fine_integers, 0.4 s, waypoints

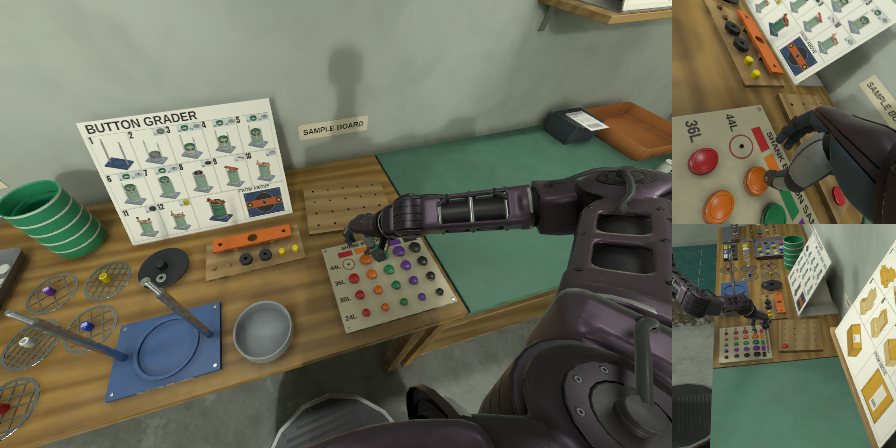R 448 -207 41, 0 0 -100, 90 44 0, 34, tips 12 16 105, 20 62 105, 6 63 105, -9 34 55, -18 32 50. Base. Head -20 51. Camera 122 -29 582, 59 -21 -78, -34 -94 0
44832,-20687,4117,16614,26657,-26,3437,1234,1587,10456,2033,6243,10527,557,6325,10528,-854,3413,5546,-1831,3232,5035,0,0,0,-3503,8893

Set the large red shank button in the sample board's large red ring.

51136,-28982,4929,21694,22679,73,3470,1236,1606,10433,2031,6249,10525,553,6332,10524,-855,3414,5553,-1809,3234,5045,-2,3,-1,-3481,8894
